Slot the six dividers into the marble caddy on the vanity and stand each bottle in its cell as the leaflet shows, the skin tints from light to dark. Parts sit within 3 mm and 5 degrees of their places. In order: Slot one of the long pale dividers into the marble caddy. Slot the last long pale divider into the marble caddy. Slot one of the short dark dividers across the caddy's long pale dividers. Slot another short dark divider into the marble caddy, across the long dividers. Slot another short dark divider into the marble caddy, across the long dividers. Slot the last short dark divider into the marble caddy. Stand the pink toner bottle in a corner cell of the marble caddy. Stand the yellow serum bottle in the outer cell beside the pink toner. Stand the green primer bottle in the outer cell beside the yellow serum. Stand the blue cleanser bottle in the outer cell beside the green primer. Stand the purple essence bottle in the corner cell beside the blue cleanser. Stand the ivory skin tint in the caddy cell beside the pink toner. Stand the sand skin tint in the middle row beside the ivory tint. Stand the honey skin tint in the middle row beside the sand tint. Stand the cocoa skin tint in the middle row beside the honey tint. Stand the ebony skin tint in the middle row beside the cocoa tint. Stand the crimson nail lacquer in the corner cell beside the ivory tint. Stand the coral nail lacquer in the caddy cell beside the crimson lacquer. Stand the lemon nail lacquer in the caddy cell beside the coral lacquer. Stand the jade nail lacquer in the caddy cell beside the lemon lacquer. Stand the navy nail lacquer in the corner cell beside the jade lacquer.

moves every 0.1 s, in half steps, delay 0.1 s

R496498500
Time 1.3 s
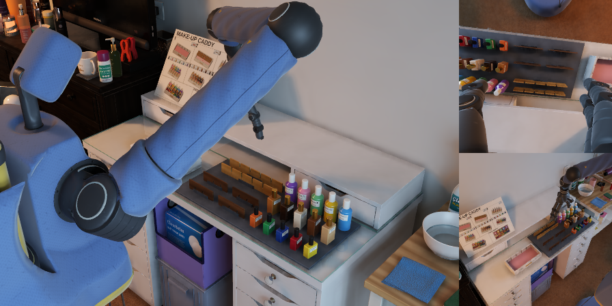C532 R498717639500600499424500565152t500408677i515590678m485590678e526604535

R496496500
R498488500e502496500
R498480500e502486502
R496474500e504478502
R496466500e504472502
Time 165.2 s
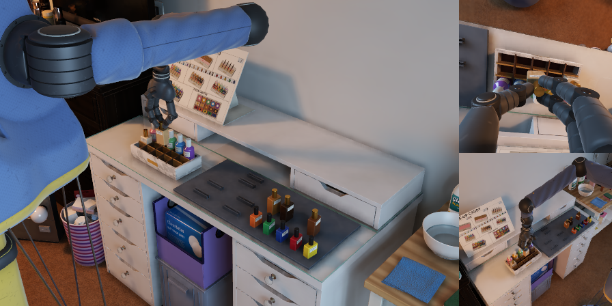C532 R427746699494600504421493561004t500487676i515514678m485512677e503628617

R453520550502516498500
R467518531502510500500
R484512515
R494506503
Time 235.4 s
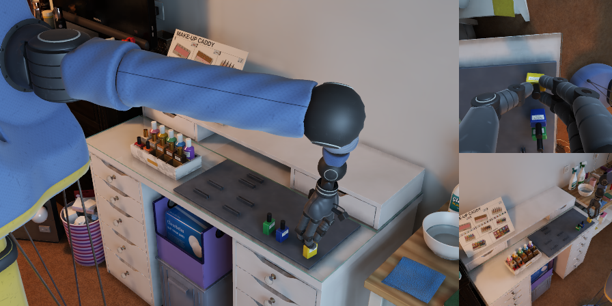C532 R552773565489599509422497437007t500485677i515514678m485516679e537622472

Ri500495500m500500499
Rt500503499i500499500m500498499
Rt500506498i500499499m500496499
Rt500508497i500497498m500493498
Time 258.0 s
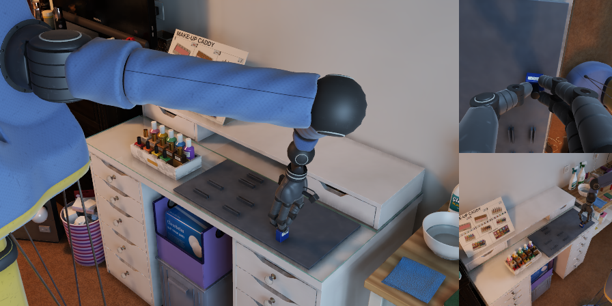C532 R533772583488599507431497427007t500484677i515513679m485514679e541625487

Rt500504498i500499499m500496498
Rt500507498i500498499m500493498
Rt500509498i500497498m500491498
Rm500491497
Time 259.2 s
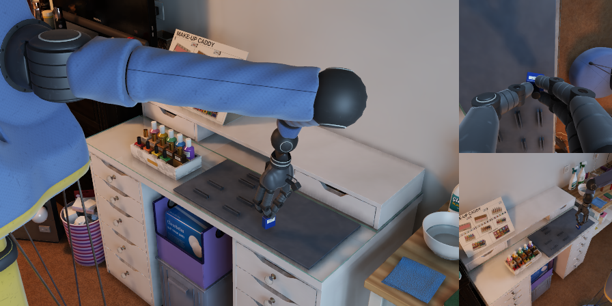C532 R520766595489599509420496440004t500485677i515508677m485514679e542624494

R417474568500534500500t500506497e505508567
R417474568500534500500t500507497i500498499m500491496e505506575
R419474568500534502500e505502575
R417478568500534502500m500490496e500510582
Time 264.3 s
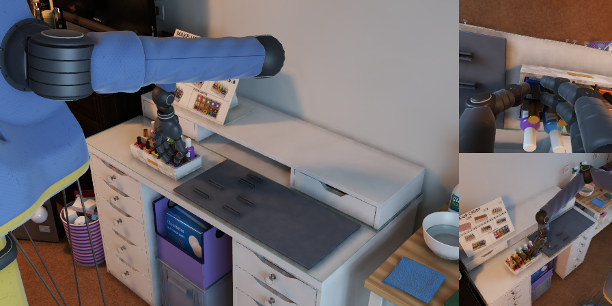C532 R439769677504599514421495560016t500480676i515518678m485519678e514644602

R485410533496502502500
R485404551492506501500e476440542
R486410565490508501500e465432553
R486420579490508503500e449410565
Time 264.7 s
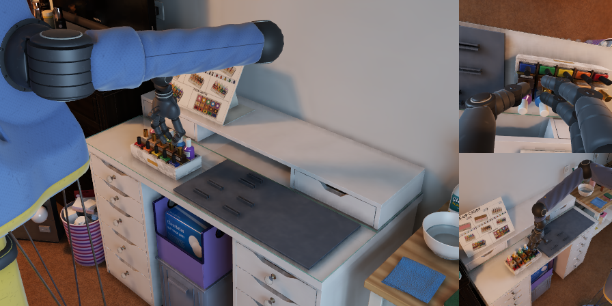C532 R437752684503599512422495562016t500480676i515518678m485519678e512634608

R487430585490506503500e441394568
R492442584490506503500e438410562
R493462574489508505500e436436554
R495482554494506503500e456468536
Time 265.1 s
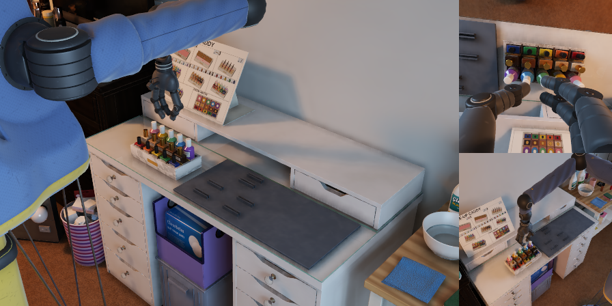C532 R435737702501600504425499567016t500480676i515518678m485519678e500613622

R495494532498502502500e470498523
R498496516
R498500502500502500500
hold
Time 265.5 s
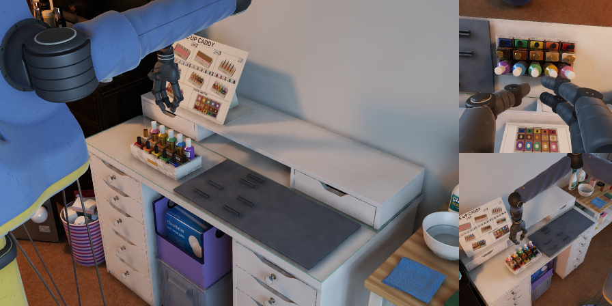C532 R435735711499600500427500569016t500480676i515518678m485519678e493609627

R496498500
hold
hold
hold
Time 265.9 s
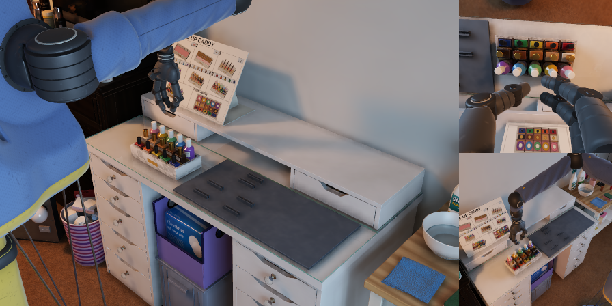C532 R435735711499600500428500569016t500480676i515518678m485519678e493609628

hold
hold
hold
hold
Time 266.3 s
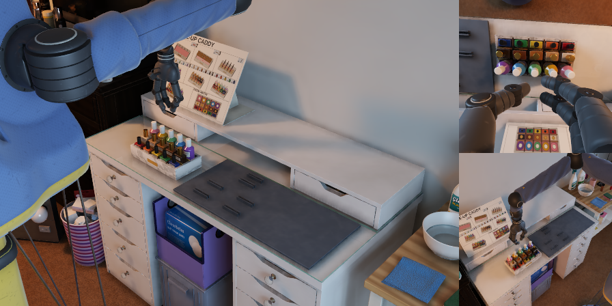C532 R435735711499600500428500569016t500480676i515518678m485519678e493609627

hold
hold
hold
hold
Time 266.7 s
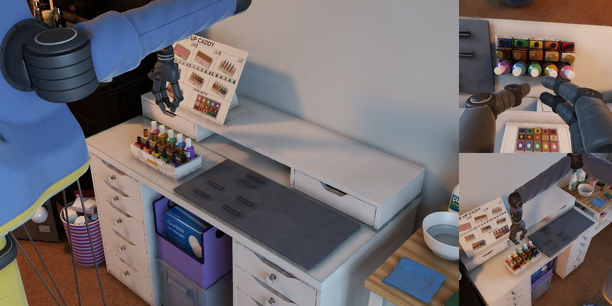C532 R435735711499600500428500569016t500480676i515518678m485519678e493609627

done
